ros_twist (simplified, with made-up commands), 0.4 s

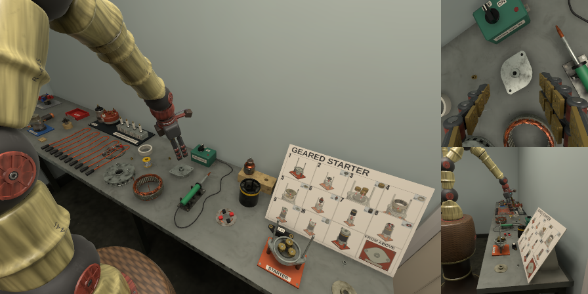R 553 209 179, 31 11 -94, -41 -88 -24, 69. Base. Camera 40 -297 710, 69 41 -60, 52 -85 2

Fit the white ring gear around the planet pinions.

twist: {linear: {x: 0.042, y: 0.240, z: -0.029}, angular: {x: -0.05, y: -0.05, z: 0.49}}
gripper: {position: 0.075}
cmd_vel: {linear: {x: 0.000, y: 0.000}, angular: {z: 0.000}}
